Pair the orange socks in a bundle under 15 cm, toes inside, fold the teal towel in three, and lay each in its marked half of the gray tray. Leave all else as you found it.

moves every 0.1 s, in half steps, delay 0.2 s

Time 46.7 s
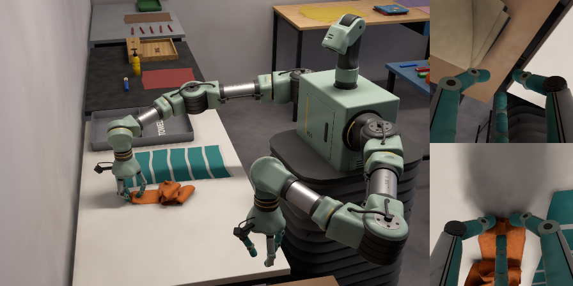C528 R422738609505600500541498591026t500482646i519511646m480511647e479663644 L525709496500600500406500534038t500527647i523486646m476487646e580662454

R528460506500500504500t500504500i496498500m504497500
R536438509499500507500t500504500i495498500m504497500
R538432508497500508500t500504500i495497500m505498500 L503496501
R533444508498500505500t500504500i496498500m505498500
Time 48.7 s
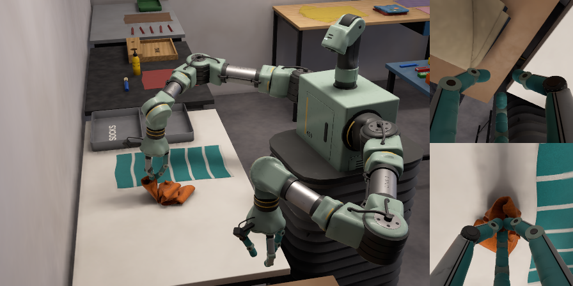C528 R445718610485599500540506591001t500495648i507507648m492506649e483648672 L525709496500600500406500534038t500527647i523486646m476487646e580661453

R598524504499500521500
R591532503499500516500m531480474
R578536503499500512500
R566538502499500507500
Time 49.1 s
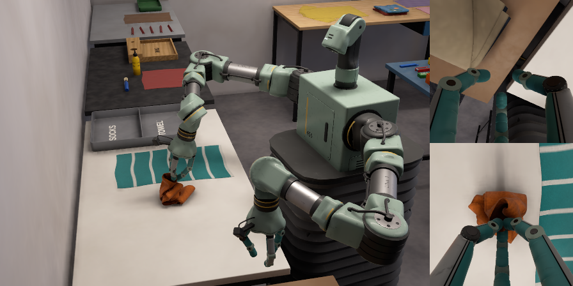C528 R463721611471596499539513591001t500495648i507507648m492506649e486648679 L525709496500600500406500534038t500527647i523486646m476487646e580661454

R551534503
R536526504
R521516502501500502500
hold
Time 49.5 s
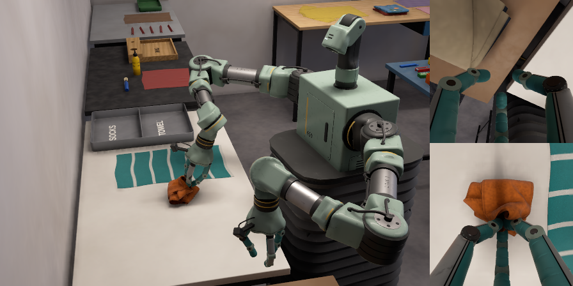C528 R474727611466594499538515591001t500495648i507507648m492506649e486652679 L525709496500600500406500534038t500527647i523486646m476487646e580661454

hold
R503498501
hold
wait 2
Lt500501500i501500500m499499500
